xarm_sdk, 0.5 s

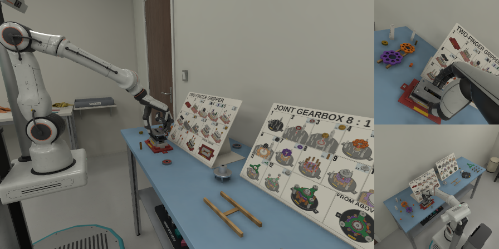R 535 -43 89, -1 1 -100, 100 -1 -1, 53, tips 21 29 176, 34 103 178, 9 103 178, -15 61 79, -31 60 72. Base. Camera 232 -1001 387, 43 86 -26, 89 -45 -1
arm.set_servo_cartesian([535.1, -43.0, 89.2, -179.3, -0.3, 89.1])
arm.set_gripper_position(331)
arm.move_thumb(21.4, 28.7, 176.3)
arm.move_index(33.9, 102.9, 178.0)
arm.move_middle(8.6, 103.2, 177.8)
arm.move_ring(-14.7, 61.4, 79.4)
arm.move_little(-31.4, 59.7, 72.3)
base.move(0.0, 0.0, 0.0)

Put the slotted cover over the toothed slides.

arm.set_servo_cartesian([534.6, -42.8, 84.1, -179.4, -0.3, 89.1])
arm.set_gripper_position(239)
arm.move_thumb(22.5, 43.0, 174.0)
arm.move_index(32.4, 95.3, 176.6)
arm.move_middle(8.9, 96.4, 175.4)
arm.move_ring(-15.0, 61.9, 79.0)
arm.move_little(-30.7, 59.6, 72.3)
base.move(0.1, 0.0, 0.0)
